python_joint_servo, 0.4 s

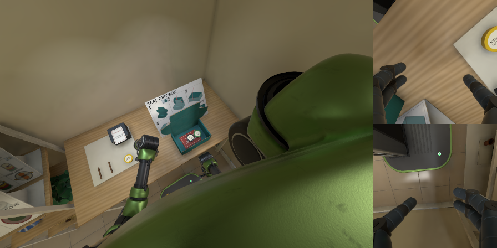R joints 5 -30 83 -3 -93 -4, 110 -231 703, 0 0 -100, 100 0 0, 60, tips 0 -39 145, 12 38 146, -12 38 146. L joints -37 -5 104 -39 -90 -104, 412 56 922, 0 -1 -100, 74 67 -1, 93, tips 0 56 145, 12 -55 147, -12 -54 147. Torso joints 763. Base. Camera 86 -34 1750, 40 -24 -89, -52 -86 0
right.servo_j([0.088, -0.515, 1.450, -0.059, -1.629, -0.070])
right.gripper.move(0.060)
right.move_thumb(0.000, -0.039, 0.145)
right.move_index(0.012, 0.038, 0.146)
right.move_middle(-0.012, 0.038, 0.146)
left.servo_j([-0.646, -0.087, 1.818, -0.677, -1.569, -1.809])
left.gripper.move(0.093)
left.move_thumb(0.000, 0.056, 0.145)
left.move_index(0.012, -0.055, 0.147)
left.move_middle(-0.012, -0.054, 0.147)
torso.move(0.763)
base.move(0.000, 0.000, 0.000)

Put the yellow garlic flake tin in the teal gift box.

left.servo_j([-0.353, -0.043, 1.750, -0.691, -1.580, -1.761])
left.gripper.move(0.094)
left.move_middle(-0.012, -0.055, 0.147)
